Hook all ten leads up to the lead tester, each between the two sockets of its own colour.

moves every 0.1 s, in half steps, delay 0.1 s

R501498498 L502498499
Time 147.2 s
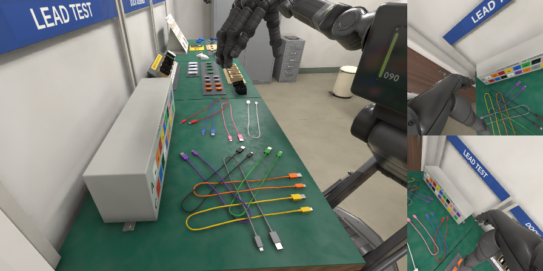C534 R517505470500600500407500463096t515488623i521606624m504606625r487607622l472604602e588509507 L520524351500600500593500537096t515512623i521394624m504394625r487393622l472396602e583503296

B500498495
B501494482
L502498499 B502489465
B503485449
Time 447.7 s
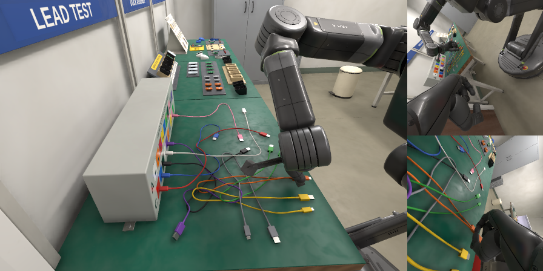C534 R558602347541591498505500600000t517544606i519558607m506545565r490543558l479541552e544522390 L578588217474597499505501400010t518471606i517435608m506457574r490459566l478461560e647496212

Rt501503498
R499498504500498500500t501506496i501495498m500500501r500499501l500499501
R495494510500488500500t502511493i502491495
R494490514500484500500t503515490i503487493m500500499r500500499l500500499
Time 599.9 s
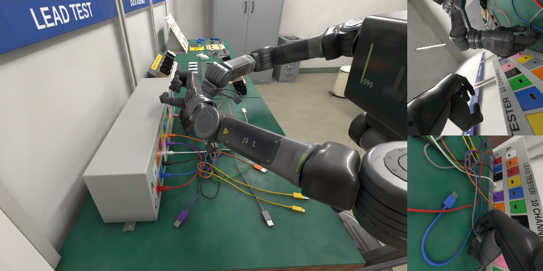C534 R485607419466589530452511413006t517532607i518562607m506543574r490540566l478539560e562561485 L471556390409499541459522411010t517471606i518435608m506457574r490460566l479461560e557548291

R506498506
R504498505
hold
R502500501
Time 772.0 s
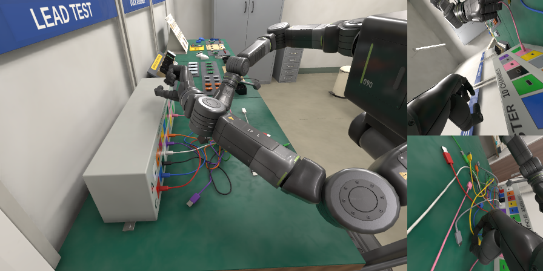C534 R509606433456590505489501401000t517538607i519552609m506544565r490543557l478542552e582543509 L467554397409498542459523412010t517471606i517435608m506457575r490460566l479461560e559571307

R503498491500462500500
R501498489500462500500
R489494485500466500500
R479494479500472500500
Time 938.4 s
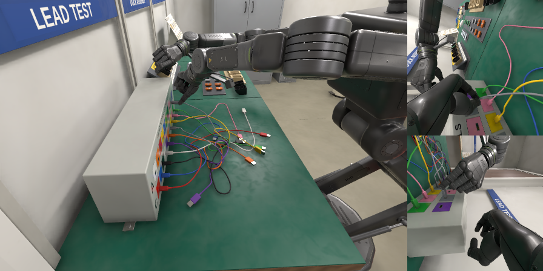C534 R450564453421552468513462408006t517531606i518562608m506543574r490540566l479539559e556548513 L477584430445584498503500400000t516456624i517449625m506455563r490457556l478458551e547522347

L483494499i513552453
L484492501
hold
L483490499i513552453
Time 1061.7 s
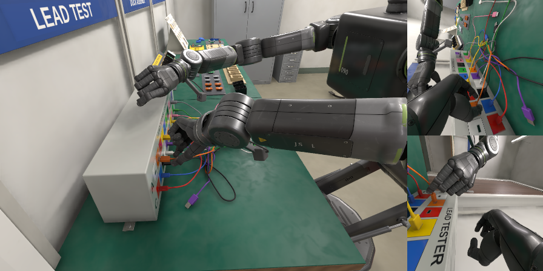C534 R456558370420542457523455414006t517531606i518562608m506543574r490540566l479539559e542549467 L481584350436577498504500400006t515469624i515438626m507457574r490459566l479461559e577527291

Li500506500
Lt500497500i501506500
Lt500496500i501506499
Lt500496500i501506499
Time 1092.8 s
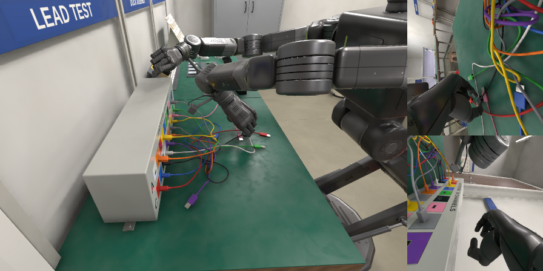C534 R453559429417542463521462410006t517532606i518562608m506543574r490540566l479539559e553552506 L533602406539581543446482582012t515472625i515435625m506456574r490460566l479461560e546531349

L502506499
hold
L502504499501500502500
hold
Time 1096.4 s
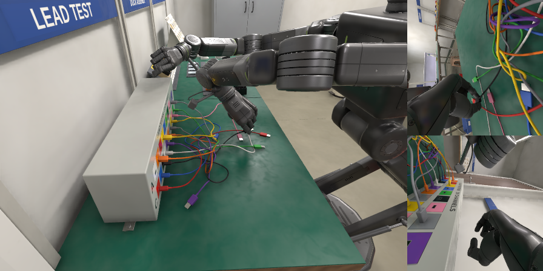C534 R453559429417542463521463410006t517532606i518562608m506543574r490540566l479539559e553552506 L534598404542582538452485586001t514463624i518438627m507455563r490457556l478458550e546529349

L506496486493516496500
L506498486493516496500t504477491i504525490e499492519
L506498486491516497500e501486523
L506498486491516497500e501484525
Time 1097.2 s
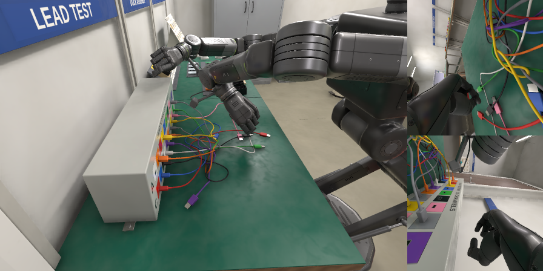C534 R453559429417542463521462410006t517532606i518562608m506543574r490540566l479539559e553552506 L536597398553583519471497596000t510447618i519456620m507455562r490457556l478458550e546525356

L509500487493512498500t506510506i498492505
L509500487491512498500
L509500487491512498500t508506503i499495502
L509500487493512498500t509497500i501504498m500500499r500500499l500500499
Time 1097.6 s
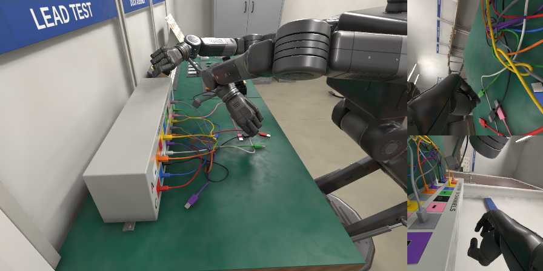C534 R453559429417542463521462410006t517532606i518562608m506543574r490540566l479539559e553552506 L537598395555583509479503598000t507451621i517453624m507457573r490459565l479461559e546525358

L507500489496510499500t507503502i500498501m500500497r500500497l501500497
Lt507504502i500497502
Li500496502m500500497r500500497l500500498
L501498498t506504501i501497501m500500497l500499498
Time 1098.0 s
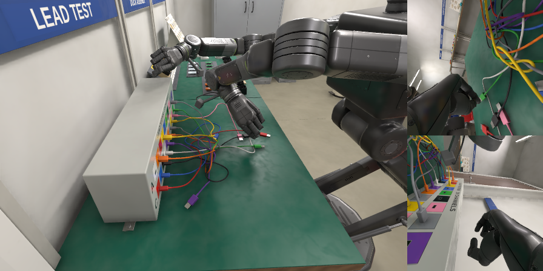C534 R453559429417542463521462410006t517532606i518562608m506543574r490540566l479539559e553552506 L538598393556583503486506599000t508451621i518454624m507456572r490459563l479461557e546525359

Lt504504501i501494502
Lt502514504i499482505m500500499
Lt499531505i500463505m500500502r500500501l500500501
Lt497549503i500449501m500500504r500500502l500500502
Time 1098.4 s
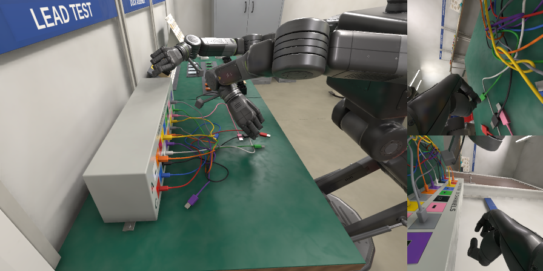C534 R453559429417542463521462410006t517532606i518562608m506543574r490540566l479539559e553552506 L538598393556583503486506599000t508454621i519451625m507456569r490459561l479460555e546525358

Lt504547498i499462497m500500505l500500503
Lt506532496i498478496r500500502
Lt506515497i498486496r500500502l500500502
Lr500500502
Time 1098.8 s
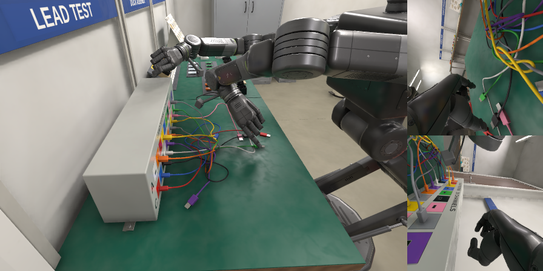C534 R453559429417542463521462410006t517532606i518562608m506543574r490540566l479539559e553552506 L538598393556583503486506599062t512508624i518405627m507456574r490459564l479460558e546525358

Lt501501500i499492497r500500502
Ll500501501
Lt501500501i499499500
hold
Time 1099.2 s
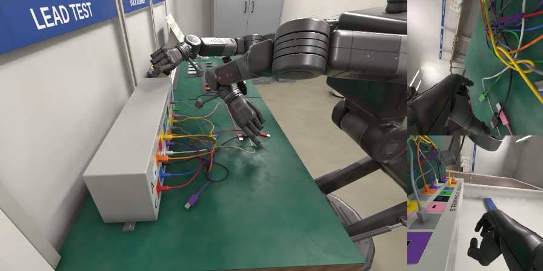C534 R453559429417542463521462410006t517532606i518562608m506543574r490540566l479539559e553552506 L538598393556583503486506599071t514513623i516397625m507456574r490460566l478461559e546525358

hold
L500498515502494499500t500490501i499505501e499516504
L498498528504488501500t500488502i499511502e498526509
L495498539506484500500t500487501i499515499
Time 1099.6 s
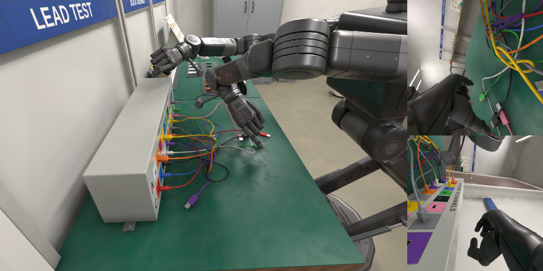C534 R453559429417542463521462410006t517532606i518562608m506543574r490540566l479539559e553552506 L538598394556583504485506599069t515510624i515396624m507456574r490460566l478461560e546525359

L495498539508484500500t500490497i500513495
L496504535506486500500t500489490i500511488
L495510526506488500500t501488484i501511484
L499516517t501491486i502510488e500528508
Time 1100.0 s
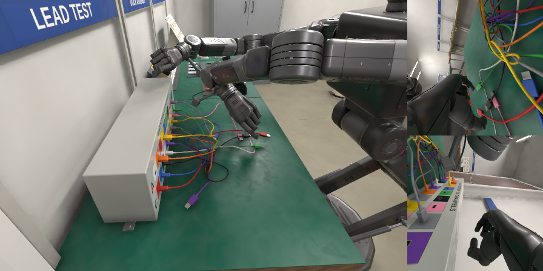C534 R453559429417542463521462410006t517532606i518562608m506543574r490540566l479539559e553552506 L537598402556582513475502597042t515493621i515415619m507456574r490460566l478461560e546530362

L502520506t501490491i502510494e499528504
L502514499t501489496i501509499e501518502
L501504498t501493499i501505500e501506502
Lt500498499i500504500e501502502
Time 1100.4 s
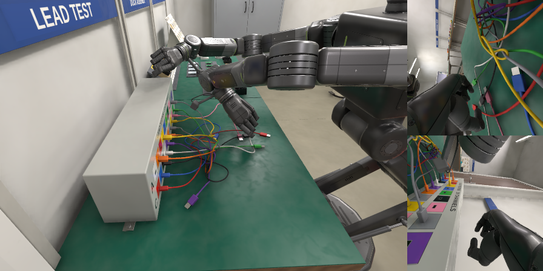C534 R453559429417542463521463410006t517532606i518562608m506543574r490540566l479539559e553552506 L536602404555582516472500596022t516480607i517429607m507456574r490460566l478461560e546534363

hold
Lt500501500i500501500
Lt501497500
Li501504499m500500499r500500499l501500499
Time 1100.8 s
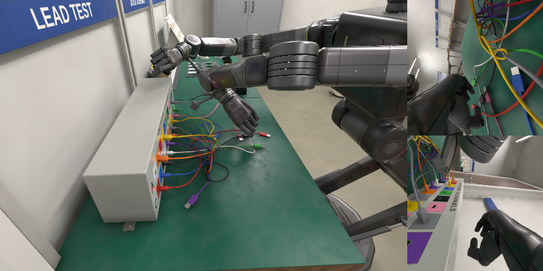C534 R453559429417542463521463410006t517532606i518562608m506543574r490540566l479539559e553552506 L536602404555582516472500596018t516477606i517432608m507456574r490460566l478461560e546534363

Lt500499500i500500501m499500500r500501500l501500500
Lt500497499i500503499r500500499
Lt500499500i500498500r500500501
hold
hold
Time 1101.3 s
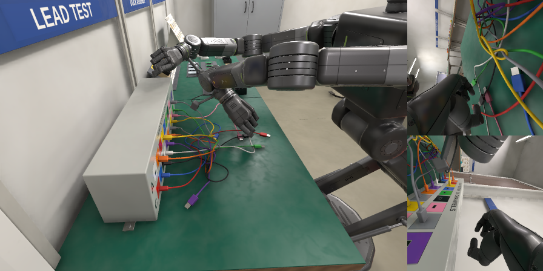C534 R453559429417542463521462410006t517532606i518562608m506543574r490540566l479539559e553552506 L536602404555582516472500596013t517473606i518434607m506457574r490460566l479461560e546534363

hold
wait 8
L502508499501496502500
L502516499501492502500e498522501
L502520499500494500500e500528500
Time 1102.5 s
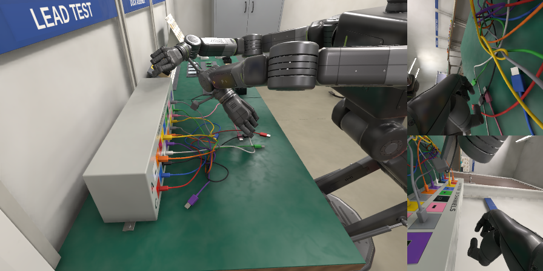C534 R453559429417542463521462410006t517532606i518562608m506543574r490540566l479539559e553552506 L536602405555582517471500596014t517474606i518432607m506456574r490460567l479461560e546534363

L502518499e501526504
L502516499
L502512499
hold
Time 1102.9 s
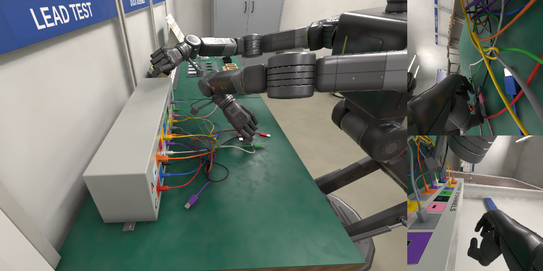C534 R453559429417542463521463410006t517532606i518562608m506543574r490540566l479539559e553552506 L536607405555582518468500595014t517474606i518432607m506456574r490460567l479461560e546539363

L501502498
hold
Li499500501
hold
Lt500500501
hold
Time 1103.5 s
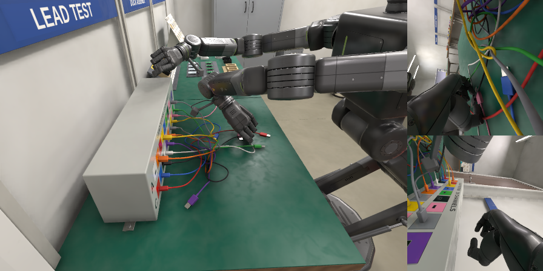C534 R453559429417542463521462410006t517532606i518562608m506543574r490540566l479539559e553552506 L536608405554582518468500595014t517474606i517433607m506456574r490460567l479461560e546540363

Lt501495500i501505500
hold
hold
Li500505500
Lt500498500i500505500
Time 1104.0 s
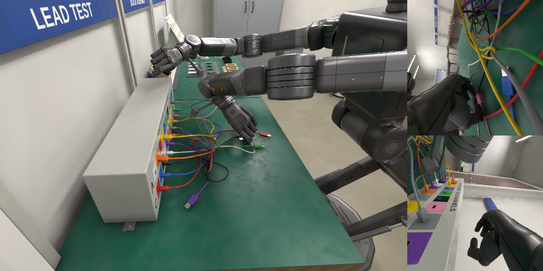C534 R453559429417542463521462410006t517532606i518562608m506543574r490540566l479539559e553552506 L536607405554582518468500595008t517470606i518436608m506457574r490460567l479461560e546539363

Lt500498500
Lt500497500i500505500
Lt500500499i500502499r500500499
Lt501496498i501506498m501500498r500500497l500499498
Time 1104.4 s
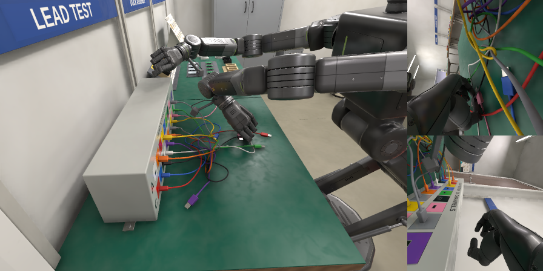C534 R453559429417542463521463410006t517532606i518562608m506543574r490540566l479539559e553552506 L536607405554582518468500595005t517468607i518439608m506457574r490460567l479461560e546539363

Lt502492496i502509496m501500497l500500497
Lt502491496i502509496m500500497r500500497
Lt501491496i502509496m500500497r500500497l501500497
Lm500500497r500500497
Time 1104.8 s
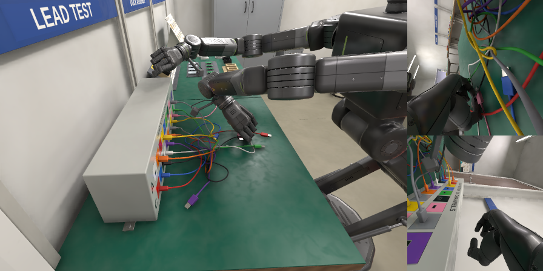C534 R453559429417542463521462410006t517532606i518562608m506543574r490540566l479539559e553552506 L536607405554582518468500595004t518467606i519440607m506457571r490460563l479461557e546539363

Lm500500497r500500497l501499498
Li501510496m500500497r500500497l500500498
hold
Lt501491496m500500497r500499497l500500498
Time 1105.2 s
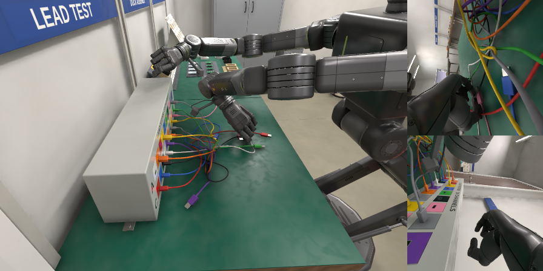C534 R453559429417542463521462410006t517532606i518562608m506543574r490540566l479539559e553552506 L536607405554582518468500595004t518467606i519440608m506457568r490460560l479460555e546539363

hold
L504498499
L504494499m500499498r499499499l500499499
L502488499
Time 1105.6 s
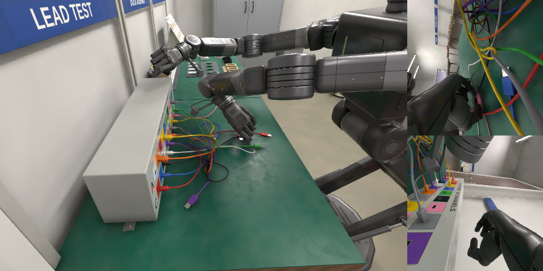C534 R453559429417542463521462410006t517532606i518562608m506543574r490540566l479539559e553552506 L536607405554582518468500595004t518467606i519441608m506457564r491459557l479460552e546539363

L502484499t500493497i501508496r499499499
L503482497t500495498i501505498m500499499r500499499l500499499
L503482497m500499500e500484500
L501482498r500499500l500499500e499482504
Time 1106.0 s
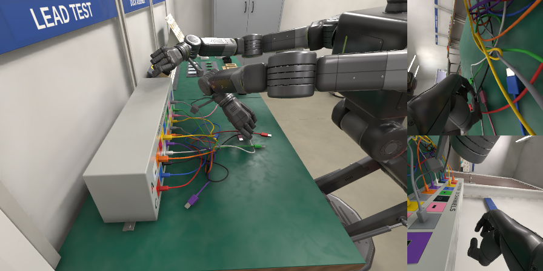C534 R453559429417542463521463410006t517532606i518562608m506543574r490540566l479539559e553552506 L536605405554582518468500595005t518467607i519441608m506455563r490458556l478459551e546538362

L502482499m500500501e499484504
L502486499
hold
hold
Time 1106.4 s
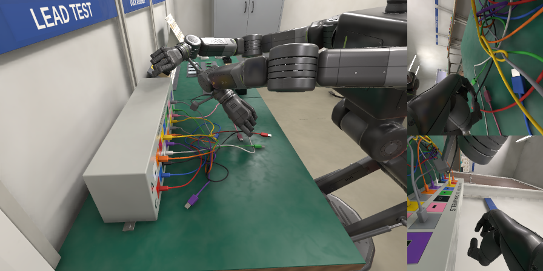C534 R453559429417542463521462410006t517532606i518562608m506543574r490540566l479539559e553552506 L536602405554582518468500595005t518467607i519441609m506455563r490457556l478458551e546535362

hold
hold
hold
L507498488496506499500e500490508
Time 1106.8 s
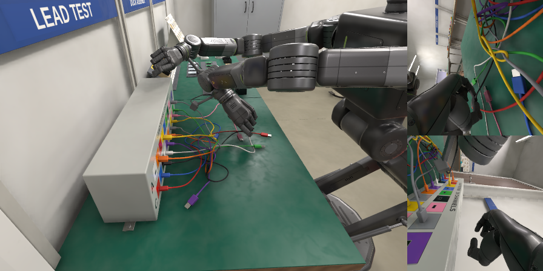C534 R453559429417542463521463410006t517532606i518562608m506543574r490540566l479539559e553552506 L536602405554582518468500595005t518467607i519441609m506455563r490457556l478458551e546535362

L512498478489514499500e502482512
L516498470485518498500e502478514
L517498468485520498500e502480512
L515498466485520498500e502480514
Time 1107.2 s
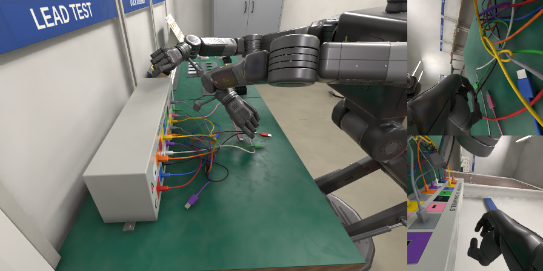C534 R453559429417542463521462410006t517532606i518562608m506543574r490540566l479539559e553552506 L538602400556582507477507597005t517467607i519441609m506455563r490457556l478458551e546532364

L515498468484520496500e504482513
L515500468484520496500e504484513
L517500468485520498500e502486512
L514500471487518498500e503488510
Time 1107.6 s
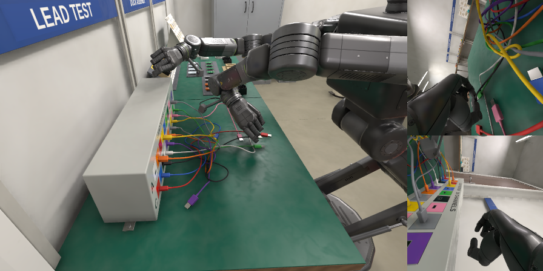C534 R453559429417542463521462410006t517532606i518562608m506543574r490540566l479539559e553552506 L541602393558581490491518598005t517467607i519441609m506455563r490457556l478458551e546528366

L511500476489514499500e502492508
L508506485493508498500
L506512492
L503516497
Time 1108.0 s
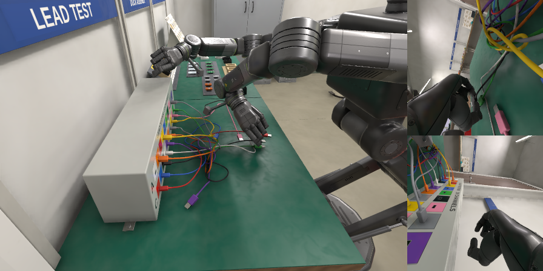C534 R453559429417542463521463410006t517532606i518562608m506543574r490540566l479539559e553552506 L543603389558579481499524597005t517467607i519441609m506455563r490457556l478458551e547526367

L501514498
L502510499
Li500506497
Lt502495498i500507496
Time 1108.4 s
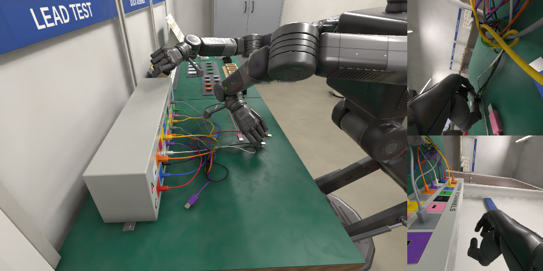C534 R453559429417542463521462410006t517532606i518562608m506543574r490540566l479539559e553552506 L543606389558579480499524597004t517467606i519440609m506455563r490457556l478458551e547528368

L501498498t502496498i501506497
Li501506497
hold
Lt500495498
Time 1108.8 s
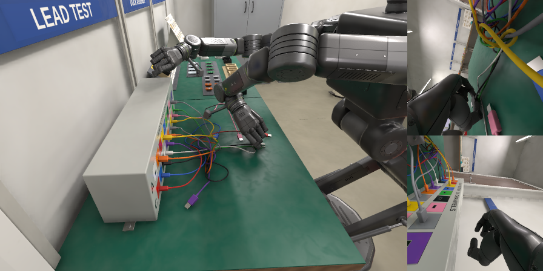C534 R453559429417542463521462410006t517532606i518562608m506543574r490540566l479539559e553552506 L543606389558579480499524597005t518467607i518441608m506455563r490457556l478458551e547528368

hold
Lt500498499i501503499
Lt501500500i500501500
Lt501501500i500499500
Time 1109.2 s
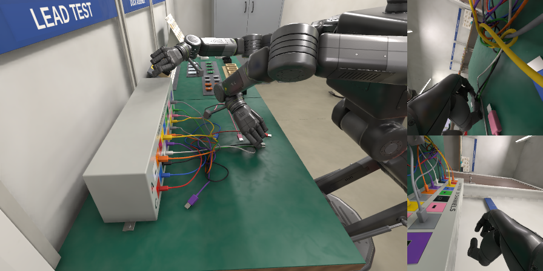C534 R453559429417542463521462410006t517532606i518562608m506543574r490540566l479539559e553552506 L543606389558579480499524597005t518467607i518440609m506455563r490457556l478458551e547528368

Lt500502500i499498500
Lt500503500i500498500
Lt500503500i500497499
Lt499506500i499493499m500501504r500501502l501502502
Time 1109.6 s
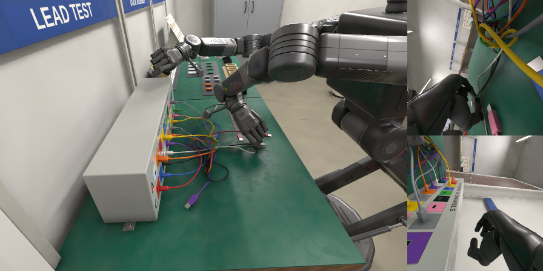C534 R453559429417542463521462410006t517532606i518562608m506543574r490540566l479539559e553552506 L543606389558579480499524597009t519470607i518438609m506455563r490457556l478458551e547528368

Lt499504499m500501507r500503504l500501503
Lt499502500m500501507r500502506l500502505
Li500499500m500500506r500500504l500501503
Lm500500504r500500503
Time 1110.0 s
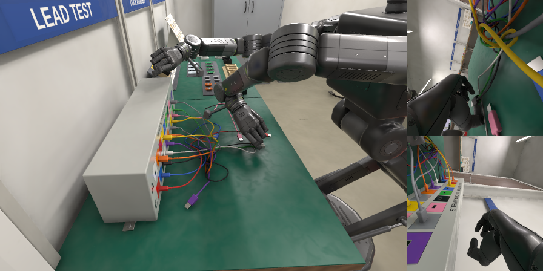C534 R453559429417542463521462410006t517532606i518562608m506543574r490540566l479539559e553552506 L543606389558579480499524597016t518475606i517432608m506456571r490460561l478460556e547528368

Lr500500502l501500502
Lr500500502
L502496499r500500502
L502492499r500500502l500500502
L502490499
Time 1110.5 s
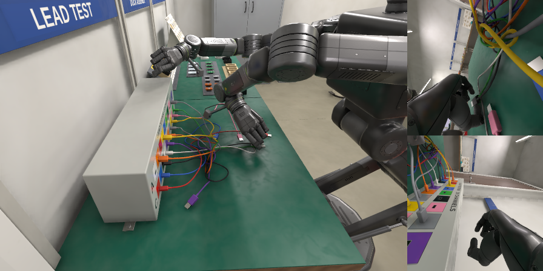C534 R453559429417542463521462410006t517532606i518562608m506543574r490540566l479539559e553552506 L543606389558579480499524597016t517474607i517432608m506456574r490460565l479461558e547528368

L503488497
L503486497
L501482498
L501482498
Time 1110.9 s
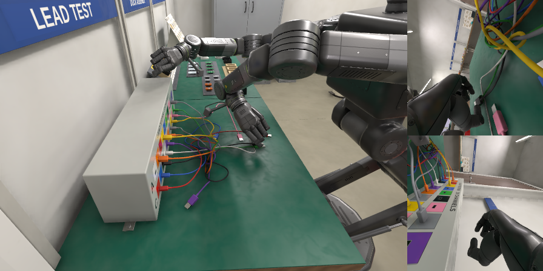C534 R453559429417542463521462410006t517532606i518562608m506543574r490540566l479539559e553552506 L543603389558579480499524597016t517474607i517432608m506456574r490460566l478461559e547527367

L501486498
hold
hold
hold
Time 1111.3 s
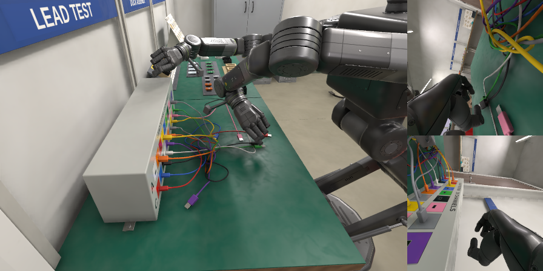C534 R453559429417542463521462410006t517532606i518562608m506543574r490540566l479539559e553552506 L543601389558579480499524597016t517474607i517432608m506456574r490460566l478461559e547525367

hold
hold
L502494499505506503500
L502492501510510505500
L501488502512512507500e499488482
